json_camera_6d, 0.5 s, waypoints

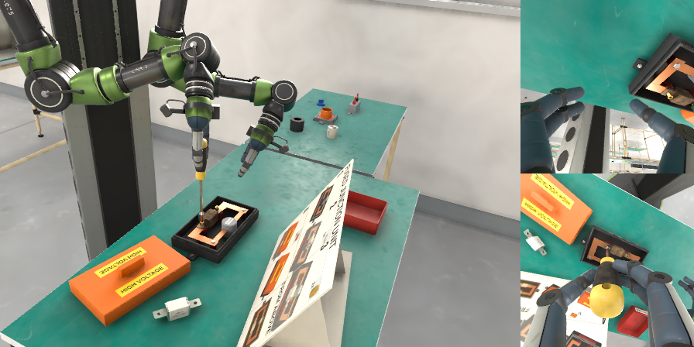R -143 -36 973, -6 87 49, -5 -49 87, 22, tips 0 -21 145, 12 16 146, -12 20 145. L -48 -17 1211, -45 74 50, -18 48 -86, 60, tips 0 39 137, 12 -38 139, -12 -38 139. Base. Camera 685, 6 -87 -49
{"right": {"position": [-0.143, -0.036, 0.973], "rotation": [-0.997, -0.028, -0.075, -0.052, -0.494, 0.868], "gripper": 0.022, "thumb": [0.000, -0.021, 0.145], "index": [0.012, 0.016, 0.146], "middle": [-0.012, 0.020, 0.145]}, "left": {"position": [-0.048, -0.017, 1.211], "rotation": [0.874, 0.478, 0.085, -0.178, 0.478, -0.860], "gripper": 0.060, "thumb": [0.000, 0.039, 0.137], "index": [0.012, -0.038, 0.139], "middle": [-0.012, -0.038, 0.139]}, "base": [0.000, 0.000, 0.000]}

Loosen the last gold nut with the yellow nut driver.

{"right": {"position": [-0.143, -0.028, 0.975], "rotation": [-0.793, 0.248, -0.557, -0.606, -0.419, 0.676], "gripper": 0.007, "thumb": [0.000, 0.005, 0.134], "index": [0.012, -0.006, 0.136], "middle": [-0.012, -0.005, 0.134]}, "left": {"position": [-0.048, -0.017, 1.211], "rotation": [0.874, 0.478, 0.085, -0.178, 0.478, -0.860], "gripper": 0.059, "thumb": [0.000, 0.039, 0.137], "index": [0.012, -0.038, 0.139], "middle": [-0.012, -0.038, 0.139]}, "base": [0.000, 0.000, 0.000]}
